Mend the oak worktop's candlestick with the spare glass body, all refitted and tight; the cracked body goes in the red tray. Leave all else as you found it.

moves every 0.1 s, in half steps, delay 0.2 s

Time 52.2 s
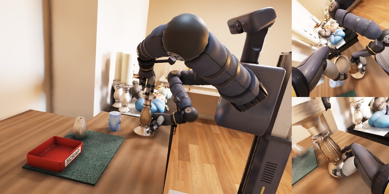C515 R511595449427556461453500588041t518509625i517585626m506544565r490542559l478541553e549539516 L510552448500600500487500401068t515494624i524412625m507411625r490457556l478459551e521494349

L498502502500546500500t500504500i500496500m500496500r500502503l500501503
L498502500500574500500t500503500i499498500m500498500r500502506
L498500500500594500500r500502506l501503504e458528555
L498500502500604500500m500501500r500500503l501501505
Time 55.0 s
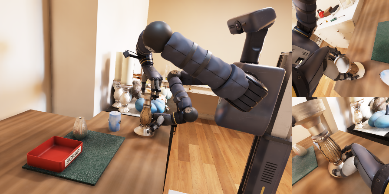C515 R511595449427556462453500588041t518509625i517585626m506544565r490542559l478541553e549539516 L509552448499600500429499570065t515493624i524414625m506413625r490459559l479460553e509493394

L498500500500406500500t501485499m500508499r500499498
L498502502500406498500i499508500m500509499e497522426
L498500502500406500500t501486499r500498499l500499499e499530418
L498500500500406500500t500485499e504536410
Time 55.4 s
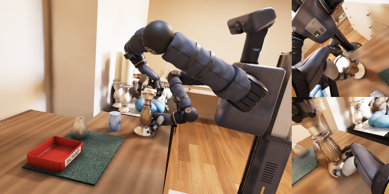C515 R511595449427556461453500588041t518509625i517585626m506544565r490542559l478541553e549539516 L510552449500600500400500507065t516493624i524413625m507413625r490458556l478459551e509495381

L498500500500404500500i499509500
L498500500502412500500t500492500i500505500m500505500
L498500500502430500500t500499500i500501500m500501500r500501500
L498500502500454500500t500501500i500498500m500499500e518494463
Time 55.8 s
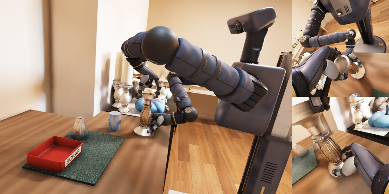C515 R511595449427556462453500588041t518509625i517585626m506544565r490542559l478541553e549539516 L510552448500600499415500448065t516493624i524413625m507413625r490457556l478458551e510499367

L496500502500478500500t501502500i500497500m500497500
L498502502500504500500t501503500i500496500m500496500
L498502500500528500500t500505500i500496500m500495500r500501502l500501502
L498502500500552500500t499504500m499498500r500501506l501502503e481504541
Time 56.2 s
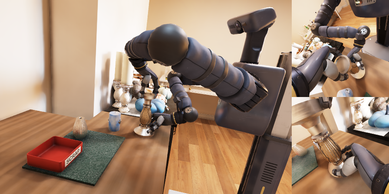C515 R511595449427556462453500588041t518509625i517585626m506544565r490542559l478541553e549539516 L509552449500600500433500426070t516496624i524411625m507410625r490458556l478458551e514499358

L498502500500572500500t499502500r500501505l501502505
L500500502500584500500l500501503e475504573
L498502500498588500500r500500502
L498500500498590500500r500500502l500500502e483502577
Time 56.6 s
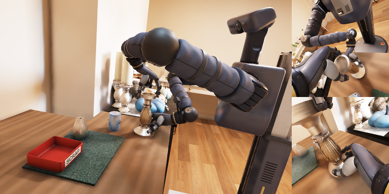C515 R511595449427556462453500588041t518509625i517585626m506544565r490542559l478541553e549539516 L509552448500600500408500461077t515500624i524407625m506407626r490459561l479460555e510500366

L498502502500590500500
L500500502500588500500r500500502e494498568
L500502500498588500500r500500502l500500502
L498500500500582500500t500495500i500505500m500505500r500500503l501501503e503488550
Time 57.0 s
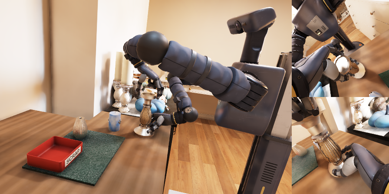C515 R511595449427556462453500588041t518509625i517585626m506544565r490542559l478541553e549539516 L509552449500600501404500526077t515500624i524407625m506407626r490459563l478460557e506501382

L498500502500566500500e509474539
L498500500500544500500t500495500i500505500m500505500
L498502500500520500500t500495500i500504500m500504500
Lt500493500i499504500r500500499l500499499
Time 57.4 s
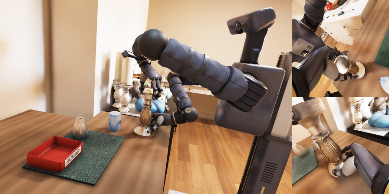C515 R511595449427556462453500588041t518509625i517585626m506544565r490542559l478541553e549540516 L510552449500600500431500573069t515496624i524411625m506411626r491459566l479461560e507499393

Lt500480499i499510500m500509499r499500497l500500498
Lt501468496i499516499m500515497l500500497
L498502500500490500500t501471497i499514500r500500497l501500497
Rt495506499i499493500 L498502500500470500500t501473496i499515499m500515497r500500497e501496488
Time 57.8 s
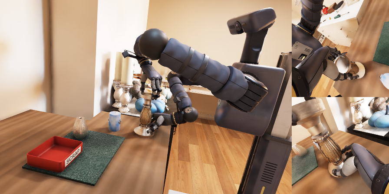C515 R511595449427556462453500588041t518509625i517585626m506544565r490542559l478541553e549540516 L509552449500600500435500576065t515493624i524413625m506412625r490459564l479461558e507498394

L498502500500446500500t502477497i498513499m500513498l501499497
L498502500500422500500t502479498i498511500m500512499r500500497e501498460
L498502500500408500500t502482499i498510500m500510499l500500498
Rt495504500i499495500 L498502500500404500500t502484499i499508500m500508499r500499497l500500498e506498432
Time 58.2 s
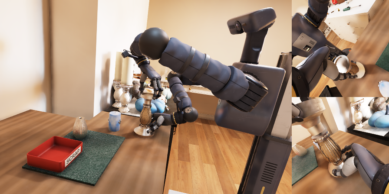C515 R511595449427556462453500588041t518509624i517585626m506544565r490542559l478541553e549540516 L509552449499600500416499554064t515492624i524414625m506413625r490459561l479460555e507498391

Rt495503500i498496500m500500501l500499501 L498502500500402498500t502486499l500500498
Rt495502500i498497500m500500502r500499501 L498502500500402498500r500499497l500499498
Rt496502500i498498500m500500503r500499502l501499502 L498502500500404500500
Ri498497500r500499502l501500502 L498502500500404500500r500499498l500499499
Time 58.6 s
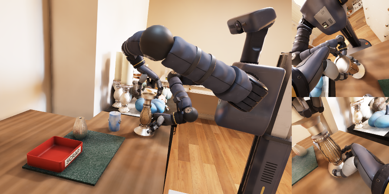C515 R511595449427556462453500588041t518508624i517585626m506544566r490542559l478541553e549539516 L510552449500600500401500486065t515493624i524413626m506413625r490459558l479460552e508498378

Rt496504500i499495500 L498502500502412500500t500492500i499504500m500505500r500499500
Rt496506500i499494500m500500499 L498502500502428500500t500499500i500501500m500501500r500500501l500500501
Ri499493500m500500498r500501498l500500499 L498502500500452500500t500501500i500499500m500499500l500501501
Rl500501498 L496502500500478500500t500502500i500497500m500497500e513490483
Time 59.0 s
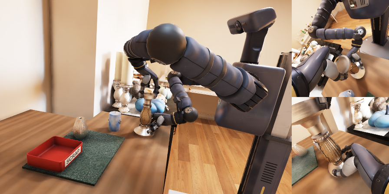C515 R511595449427556462453500588041t518508624i517585626m506544568r490541561l479540555e549539516 L510552449500600500431500428065t515493624i524413626m506413625r490458557l478459551e513498361

Ri498494500m500500498r500501498 L496502500500504500500t500503500i500496500m500496500
L498502500500532500500t500506500i499495500m500495500r500501502l501500501
L498500502500558500500t500504500r500500503l500500503
L498502502500582500500i499499500m500499500r500501503l500501503e468512566
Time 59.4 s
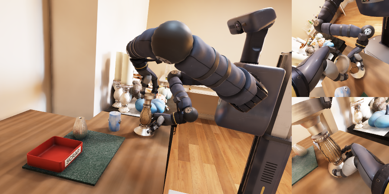C515 R511595449427556462453500588041t518509625i517585626m506544566r490542559l478541553e549540516 L509552448500600500439500421072t515496624i525409626m506409625r490458558l478460552e515497356

L500502502500598500500
L498500502500602500500r500500502l500500502e472506590
L498500500500602500500r500500502l501500502
L498500500500602500500e486500583
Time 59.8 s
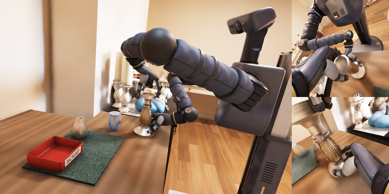C515 R511595449427556462453500588041t518509625i517585626m506544566r490542559l478541553e549539516 L509552448500600500402500481077t515499624i524407626m506407625r491459561l478461556e508501374

L498502500498594500500t500494500i500504500m500505500r500501504l501500503
L498502502498576500500e498494556
L498502502500552500500t500494500i500504500m501505500l500500502
L498500500500524502500t500496500i500504500m501505500
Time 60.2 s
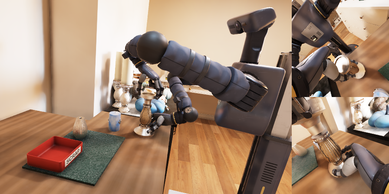C515 R511595449427556462453500588041t518509625i517585626m506544566r490542559l478541553e549539516 L509552448500600500409500542072t515497624i524409626m506409625r491460564l479461558e506501386

Lt500499500i500499500m501500500
Lt500488500i500505500m500505499r499499499l500500499
Lt501475498i499511500m500511499r500500497l500500497
L498500500500490500500t502465494i499517499m500517497r500500497l501500497
L500500498500468500500t502469496i499515500m500515498r500500497
